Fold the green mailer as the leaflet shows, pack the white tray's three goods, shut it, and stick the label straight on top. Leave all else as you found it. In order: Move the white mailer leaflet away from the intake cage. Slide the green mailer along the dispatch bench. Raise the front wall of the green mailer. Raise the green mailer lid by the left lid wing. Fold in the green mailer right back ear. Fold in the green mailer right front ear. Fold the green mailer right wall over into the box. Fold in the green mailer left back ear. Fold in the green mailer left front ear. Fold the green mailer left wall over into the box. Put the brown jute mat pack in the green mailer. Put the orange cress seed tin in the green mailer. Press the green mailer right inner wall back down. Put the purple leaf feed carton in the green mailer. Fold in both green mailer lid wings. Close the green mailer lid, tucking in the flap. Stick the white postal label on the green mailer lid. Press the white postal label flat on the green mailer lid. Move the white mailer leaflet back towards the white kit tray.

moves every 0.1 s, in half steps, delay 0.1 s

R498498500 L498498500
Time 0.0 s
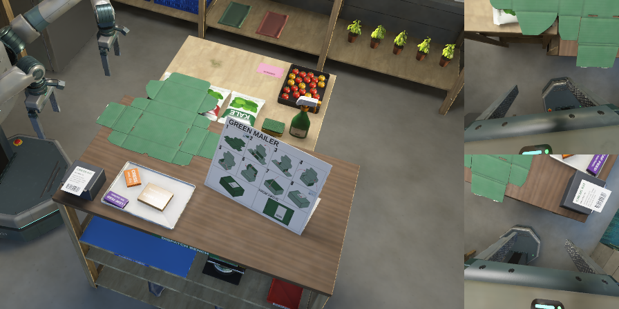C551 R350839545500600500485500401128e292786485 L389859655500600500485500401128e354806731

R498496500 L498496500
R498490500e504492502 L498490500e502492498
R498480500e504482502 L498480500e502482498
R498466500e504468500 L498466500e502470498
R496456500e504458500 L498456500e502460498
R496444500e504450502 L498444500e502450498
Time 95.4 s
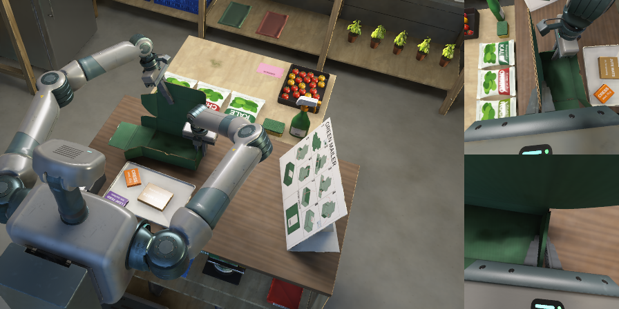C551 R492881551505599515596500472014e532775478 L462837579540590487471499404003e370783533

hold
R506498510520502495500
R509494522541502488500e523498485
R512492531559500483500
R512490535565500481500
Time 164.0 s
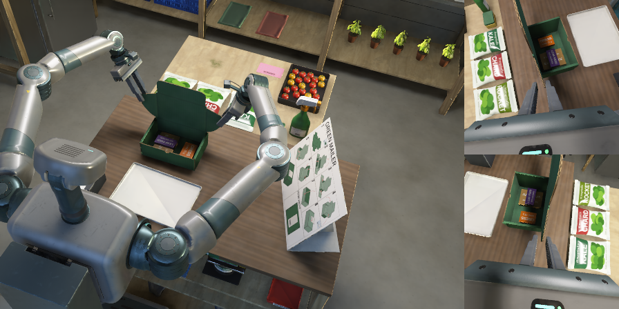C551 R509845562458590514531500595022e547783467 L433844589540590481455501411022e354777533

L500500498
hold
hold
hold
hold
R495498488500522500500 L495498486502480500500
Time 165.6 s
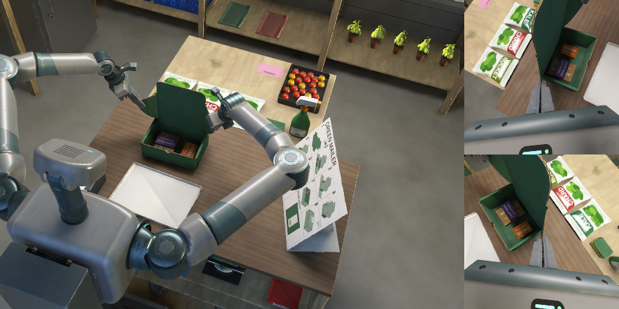C551 R502845554482589541590499543002e559772454 L433844578542589516533501406002e333760527

R463498486502568500500e465466532 L516498467500434500500e536456498
R463498490502568500500e458472540 L519500469500434500500e540472502
R462500492504568500500e452480548 L521500471500434500500e542496508
R462500496506568500500e446486553 L523500473502434500500e551498512
R464502496508566500500e443492555 L525500475502434498500e563496513
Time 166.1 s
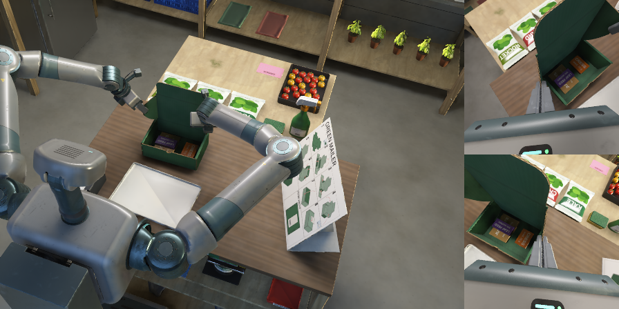C551 R495845552502589546600499497002e552766460 L436844572532589533571501429002e338753526

R466504496512564499500e443500555 L527502475504434498500
R470510491518558499500e444506551 L527502477504436496500
R475520483532542492500e462522538 L525506477508440494500
R481532477547524488500 L519512475514446491500
R485542471559510481500 L509520470525462489500
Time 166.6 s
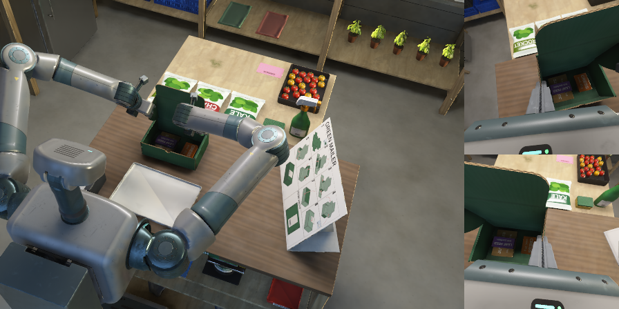C551 R490847550521581555593501463002e544767468 L441846568518584550593501464002e352751528

R488548469561502479500 L500528466539478484500
R489546473549500482500 L492536466549490482500
R489540479535500486500e483570521 L490540468551498481500e517600523
R493528486522502493500e485546515 L493534474545500484500e513608521
R498520490510502498500 L497524480539500488500e515600517
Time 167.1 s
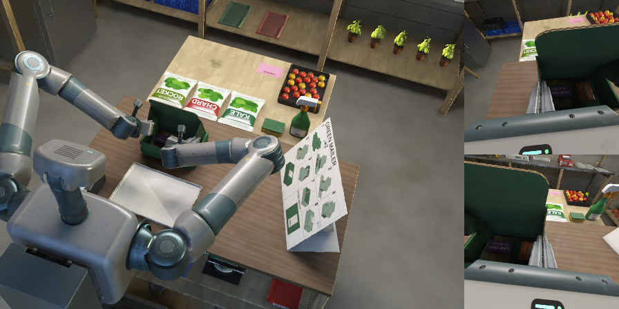C551 R487854546530553580593503463002e541782472 L440853562522564574596498473002e355765531

L501514486530498493500
hold
L504504494510500498500
hold
hold
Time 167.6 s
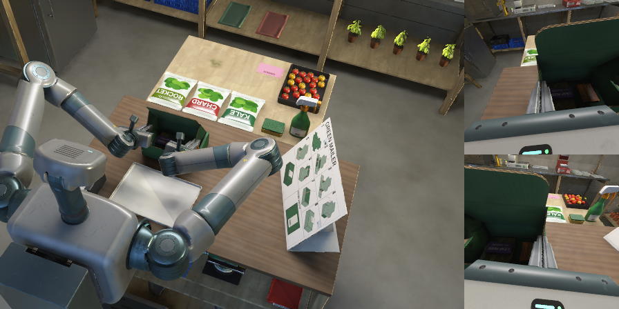C551 R488856545530550581593504463002e541784472 L440854561524554581596498473002e357773533

R498498498
hold
hold
L500498498500500500500
hold
hold
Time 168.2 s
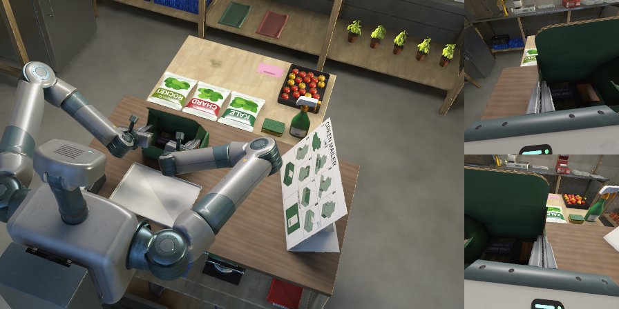C551 R488855545530551581593504463002e541784472 L440854561524555580596498473002e357773533

hold
hold
L500498498500500500500
hold
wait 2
L500498498500500500500
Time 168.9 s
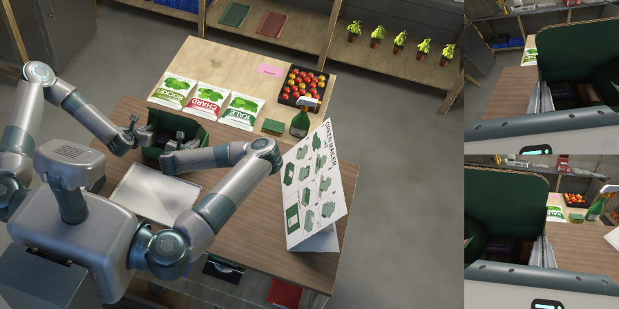C551 R488855545530552580593504463002e541784472 L440854561523555580596498473002e356773533

hold
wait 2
L500498498500500500514
hold
hold
L495492486506502498500
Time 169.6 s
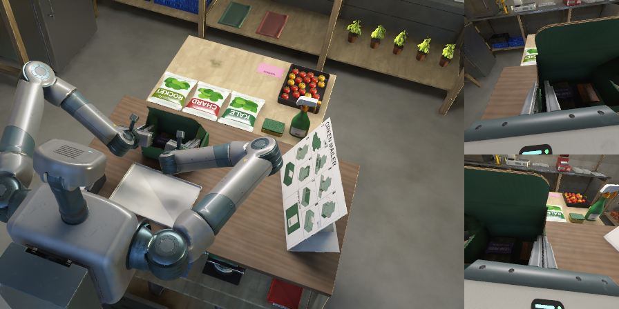C551 R488855545530552580593504463002e541783472 L440854560523556580596498474016e357773533

L491482470508502498505
L493454444504508504500e502470496
L498416424501514512508e504426490
L516380421495528522500e497374476
L531360430490542533506e486340457
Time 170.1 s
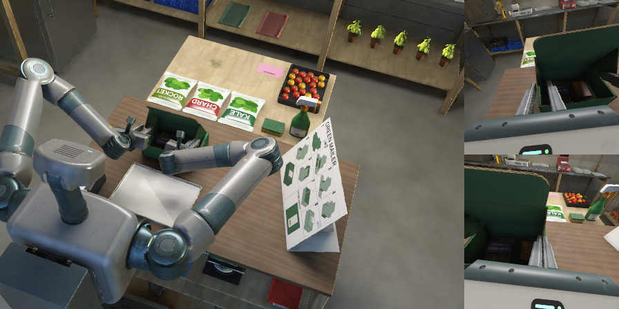C551 R488855545530552580593504463002e541783472 L439844551527555579594502467029e357764532

L546356456486552543500
L555362477482560549506
L560378497480564549500
L561398509480566549505e493370432
L561420519482564547500e523382433
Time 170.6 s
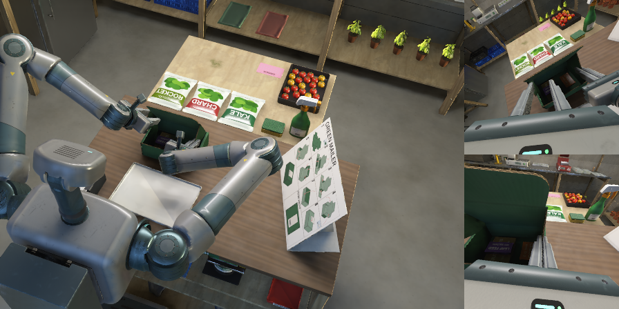C551 R488855545530552580593504463002e541783472 L449820547533572560571523433046e352733520

L557438525484562545500e544412448
L555456529484560543504e549460478
L554472531484560543500e549518516
L552490534482562545504e560552535
L548508534482564547500
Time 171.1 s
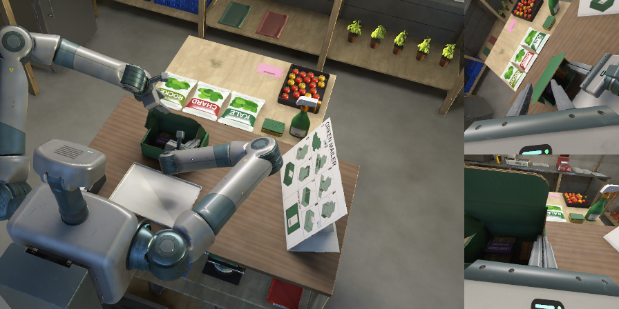C551 R488855545530552580593504463002e541783472 L460812553528588539530531410054e360726516

L548524534482568549503
L548536532482568551500
L546544532482566549500
L537538524486554539500
L525528517491538526500
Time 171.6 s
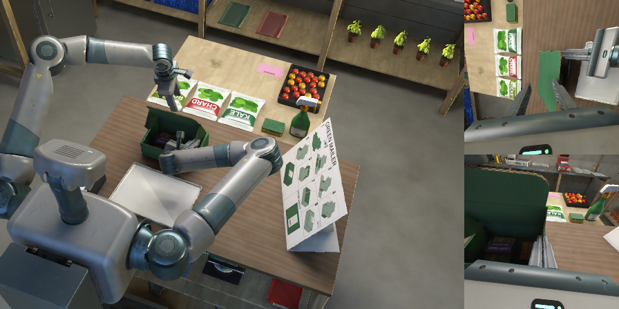C551 R488855545530552580593504463002e541783472 L469818560510598519480521404057e382740521

L512514507497522514500
hold
hold
hold
L498498498500500500500
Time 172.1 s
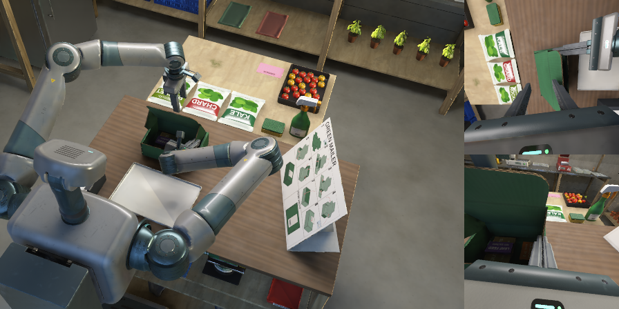C551 R488855545530552580593504463002e541783472 L471820561505599516470517406057e387743521

hold
L498500496
L493512480e500500502
L488526465498500500500e492500502
L484542457494500502500
L484554457492500502500
L488566467488500505500
L491574478484500505500
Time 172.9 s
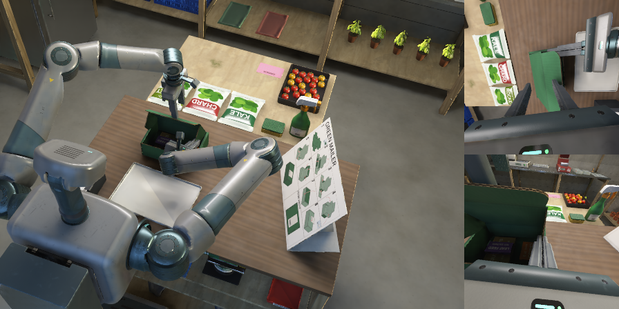C551 R488856545530551580593504463002e541784472 L469826555505599514470515406057e385744522

L496578494480500507500
L500576506474500507500e541576516
L500566510472500509500
L500554510470500509500
L500538504476500507500
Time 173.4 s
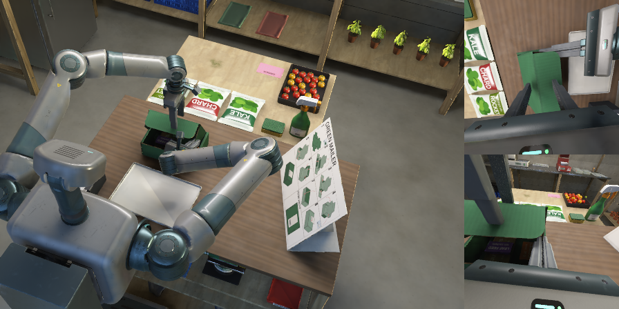C551 R488855545530552580593504463002e541783472 L469839554499600498469498405057e392756525

L500524500484500505500
hold
hold
hold
hold
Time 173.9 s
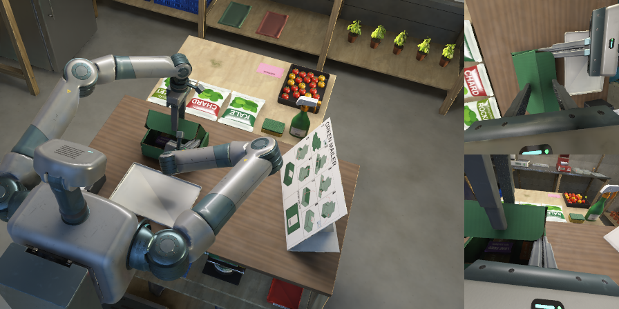C551 R488855545530552580593504463002e541783472 L469842555496599489469489405057e395761525

R498500498498500500512
hold
hold
hold
R498496496
R491482476
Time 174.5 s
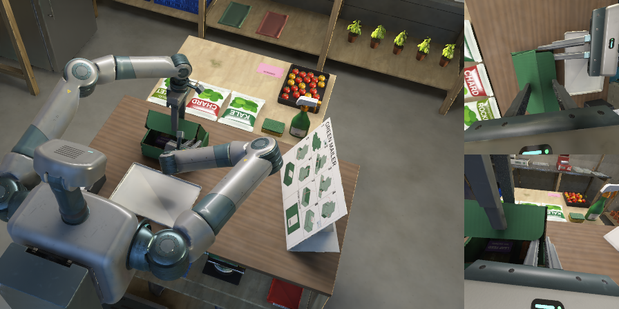C551 R488856545530553580593504463014e541783472 L469842554496599489469489406057e395761525

R484470457498500500500
R485470447492498508500e517476485
R494480450485494517496
R508498466475490529500
R521514483468486538500
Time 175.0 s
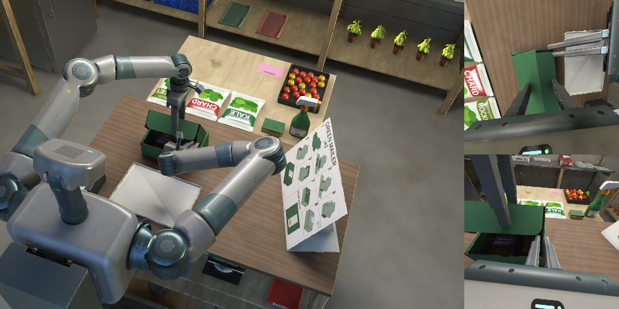C551 R486852537524560577593508465010e546779468 L469842554496599489469489406057e395761525

R528526495462484544500e590478408
R528530501462484546490e580480412
R523538511472486537500e551496439
R515548517481490527500e527516469 L498504498500500500505
R507556518e510530492 L496516492504500498500
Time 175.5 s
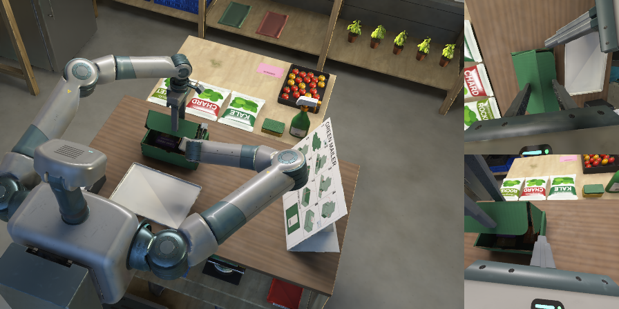C551 R491859538499578563592525470000e559777454 L469842554496599489469489406063e395761525

R503552512 L493530488508500498504
R500536504 L491542484516500495500
L491546484520500493500
L491550484524500493500
L491554488528500491504
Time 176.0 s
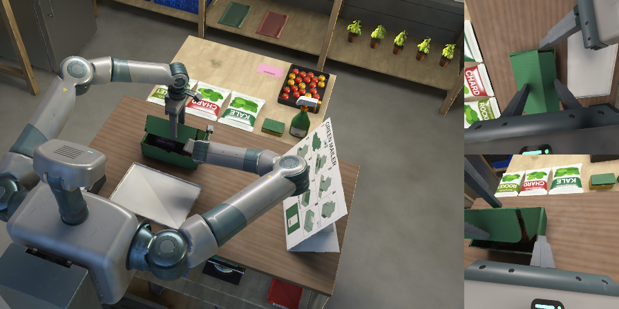C551 R492864539496578562591528471000e560781453 L468849552500600499469499405068e390760527

L493554488532500490500e480480499
L494552490534500490500
L493552488532500490500
L494550490530500491500
L496538492520500493500
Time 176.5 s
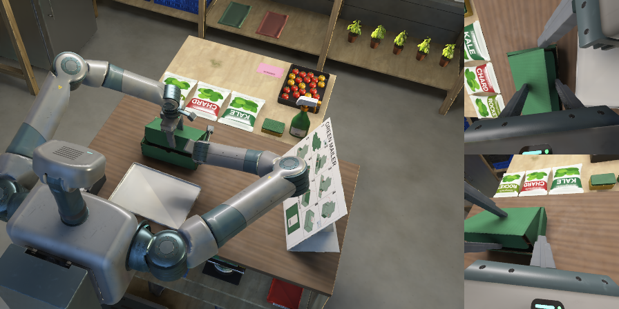C551 R492864539496578563591529471000e560781453 L468858549507598521470522407072e387755526

L496526496
hold
hold
hold
hold
L496506492496500502521
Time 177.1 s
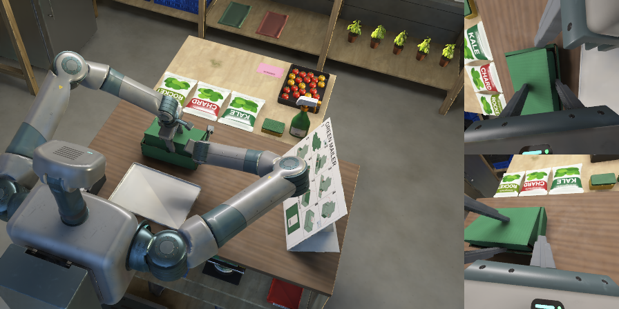C551 R492864539496578563591529471000e560781453 L467860549509596526470528409072e387754526

L491508484492500502529
L491512478488500503500
L491514476486500505500
L493520480482500505500
L493530482480500507500
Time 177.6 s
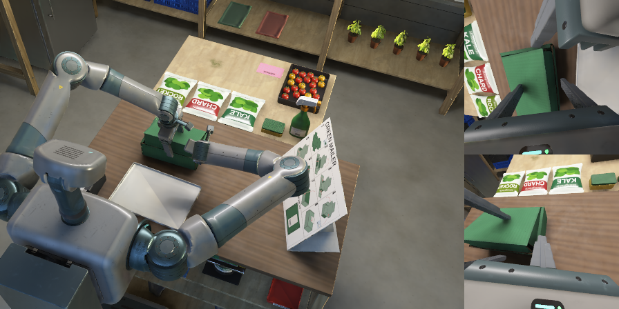C551 R492864539495578562591529471000e560781453 L466862546507597521470522407102e387756526

L495532486484500505500e508536508
L496532490e510530506
L496526494e508522504
Le506514502
hold
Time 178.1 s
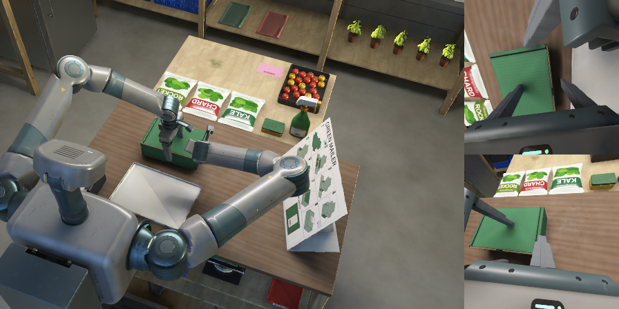C551 R492864539496578562591529471000e560781453 L466867545505599515470515406101e388760527

hold
hold
R500486498498500498500 L498482496
R506458498498500500500 L498456496500500498495
R538438498490506502500e511438477 L486432495510506492500
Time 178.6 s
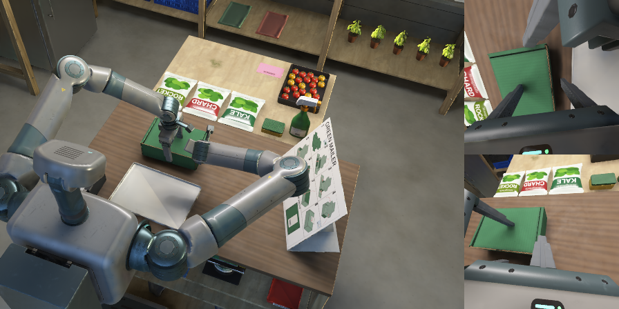C551 R492863539495578562591528471000e560780452 L466866545505599514470515406101e387759527

R574428498480512503500 L471422489523514481487
R608442497468518506500 L451434484535524472500
R630464500458520508500 L437454481540530466491
R640480503454522510500 L431470479542532462500e356494509
R644490505454522510500 L429476477542534460500e325558521
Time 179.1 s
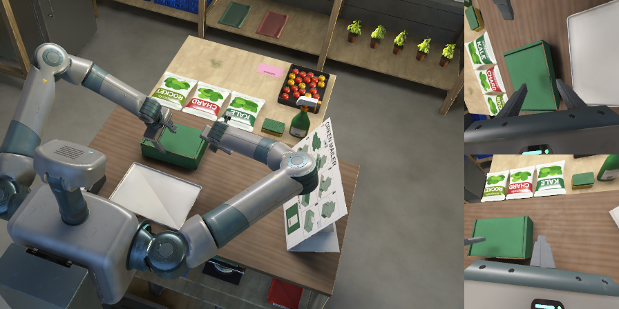C551 R512853539498589546586524456000e564767445 L457854543525591533462540417079e369747526

R644492503454522510500 L425476476542534460489e299608522
R648490501452524510500 L417472478548536456500e286630504
R642488499454522510500 L407466478552538453489e271634479
R622490498462520508500 L399464475554538451500e259640448
R590492498472514505500 L392460469554538451486
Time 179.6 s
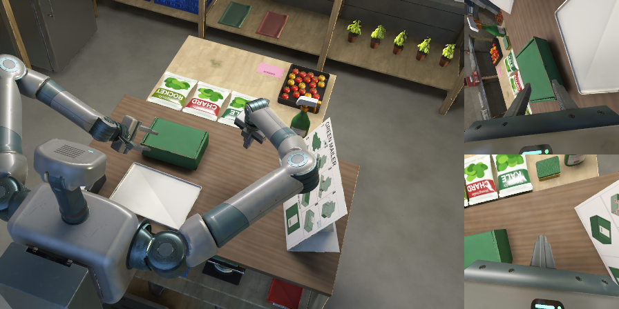C551 R541852540496598517577514438000e563767447 L441850539558566547462573444057e328769527

R556496497482510503500 L384458466554536453500
R530498497 L382458462552536457487
L388460459546532464500
L398464459539526470500
L410468458533522474495
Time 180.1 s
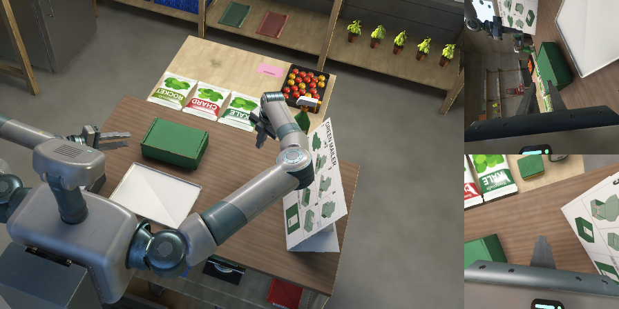C551 R548852540494599510574511434000e561768450 L420841533583530547478595478030e285791501

L424474462527518479500
L436480467523516485500
L455486474516512491500
L473490483510508496500
L488494491
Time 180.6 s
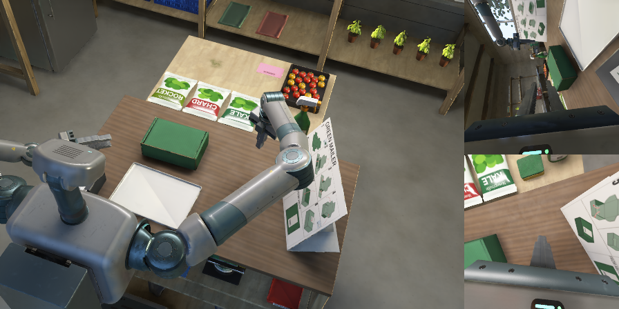C551 R548852540495599510574510434000e561768450 L408837527590515542486599493025e271796483

hold
hold
hold
hold
B500500501
B497497508
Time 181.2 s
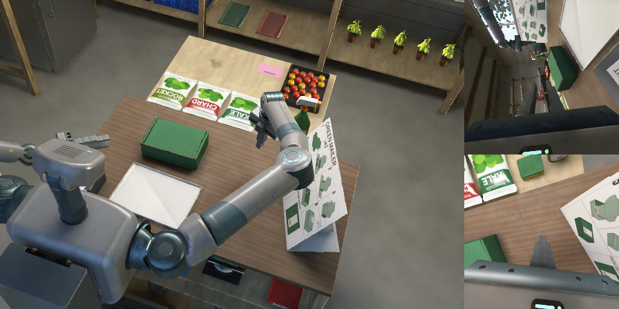C551 R548852540495599510574510434000e561768450 L408837527590515541487599494025e270796482

B493493523
B487487540
B483482554
B480478563
B478477569
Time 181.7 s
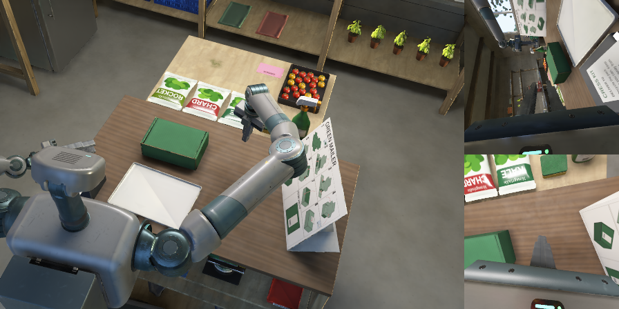C551 R528852550493599509583510446000e555768463 L392837516583514554488599492025e262796450

B478476571
B479477569
B482480562
B485484550
B489489535
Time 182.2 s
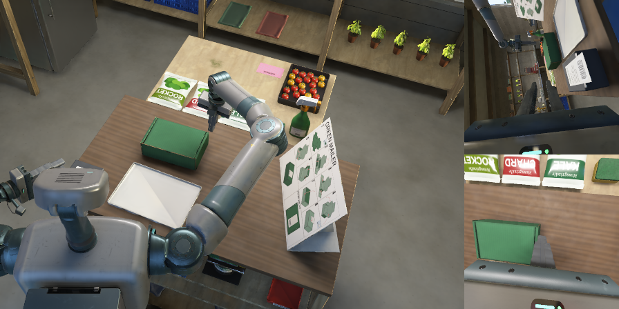C551 R496852560492599507594510467000e542768482 L371837494568514572490599489025e261796401

B494494519
hold
hold
hold
hold
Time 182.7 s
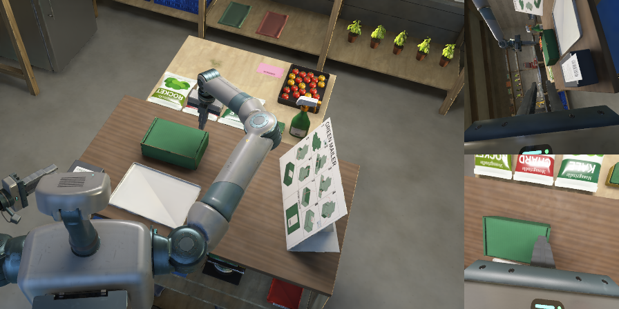C551 R491852561491599506595510470000e540768484 L369837492565515574491599489025e262796394

L502496496502500500500
hold
hold
hold
hold
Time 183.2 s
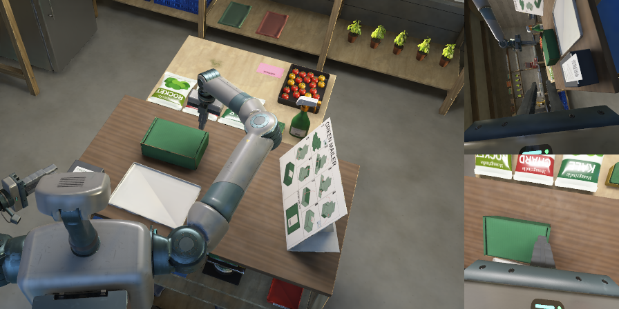C551 R491852561491599507595510470000e540768484 L369837492565514574491599489025e262796394

hold
L502506496
L501542482
L502586468
L504616456
L504624452500502500500
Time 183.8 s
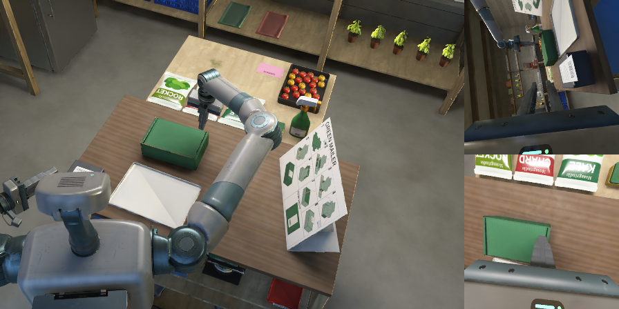C551 R491852561491599507595510470000e540768484 L369845489565514574491599490025e262800395

L504606456
L502582466
L503552478e507520518
L503528488e505510516
Le502504510
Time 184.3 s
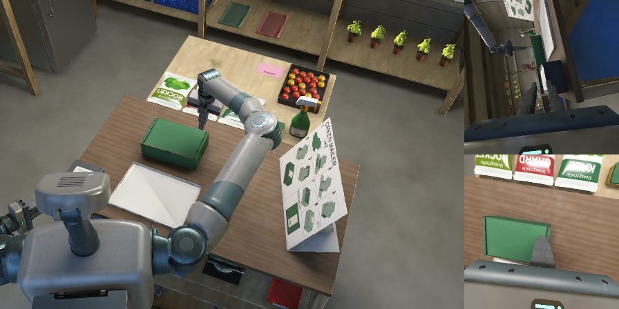C551 R491852561491599507595510470000e540768484 L369862483566514574491599490025e264807397

L502504496
hold
hold
hold
hold
L519502519500500500497
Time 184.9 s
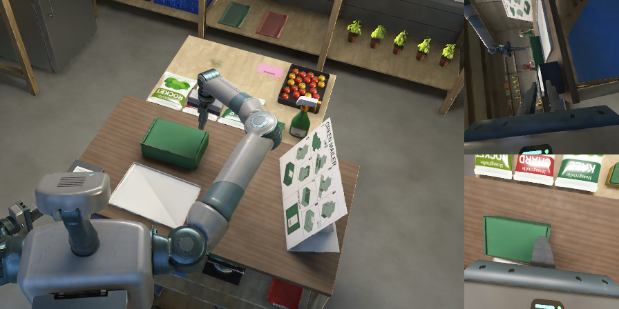C551 R491852561491599507595510470000e540768484 L369864482566514574491599490025e264807397

L536506538500500500495
L544508548
L540508544
L527504529
hold
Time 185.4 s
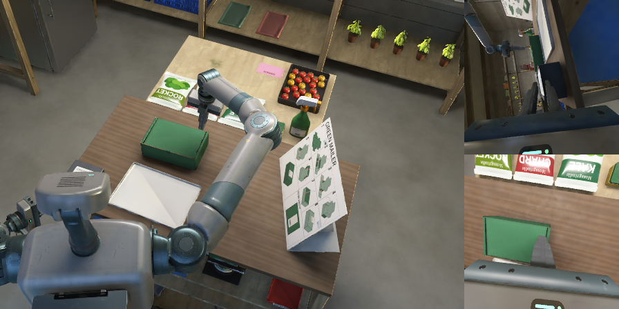C551 R491852561491599507595510470000e540768484 L375865489566514574491599490020e267812406

L506498504
hold
hold
L502500500500500500480
hold
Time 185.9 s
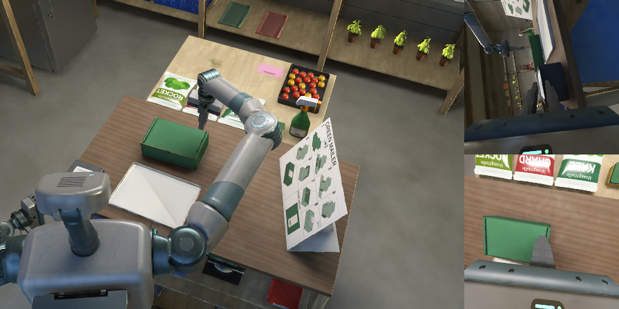C551 R491852561491599507595510470000e540768484 L376865490566514574491599490020e267812407

hold
hold
hold
hold
L500494496
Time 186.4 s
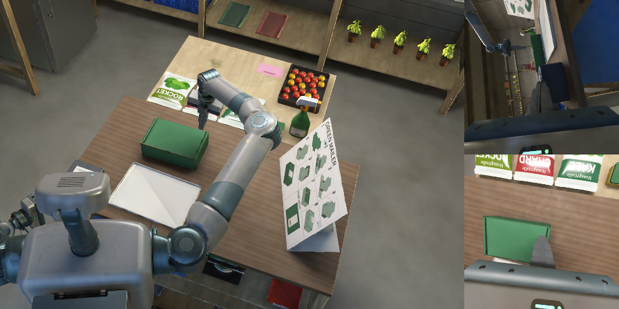C551 R491852561491599507595510470000e540768484 L376864490566512574493599490000e267813407

L500484496
L500474494
L500466492
L498454490
L502442490
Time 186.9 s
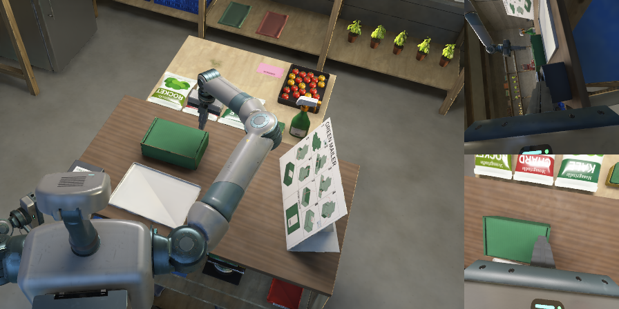C551 R491852561491599507595510470000e540768484 L376861490566514574491599489000e266810405

L530432507e501476526
L567428527e518488575
L607440553e542508632
L630458570500498500500e568522669
L644474581e591528688
